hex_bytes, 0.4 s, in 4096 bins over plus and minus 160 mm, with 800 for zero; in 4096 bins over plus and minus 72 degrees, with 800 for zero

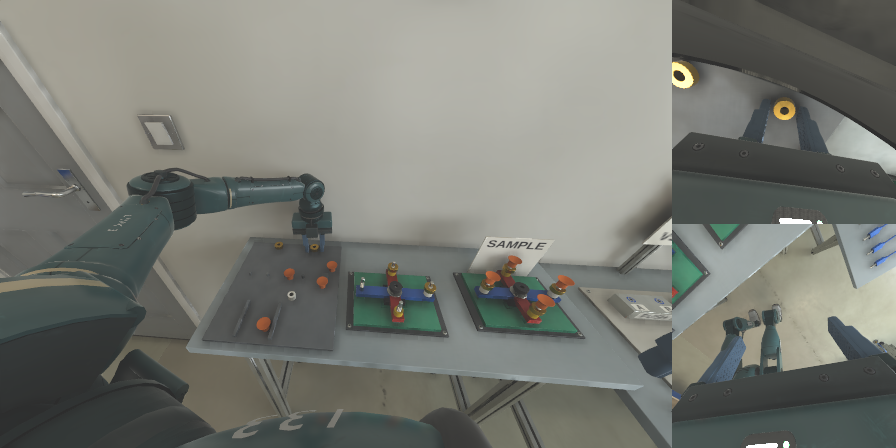R 380 248 70, 0 100 0, 91 0 -42, 110. L -67 483 513, 0 100 0, 100 0 4, 36. Base. Camera 506, 0 61 80, 100 0 0

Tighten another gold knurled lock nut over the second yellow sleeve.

80080080080080080000080080180A80F800800FFF800800800
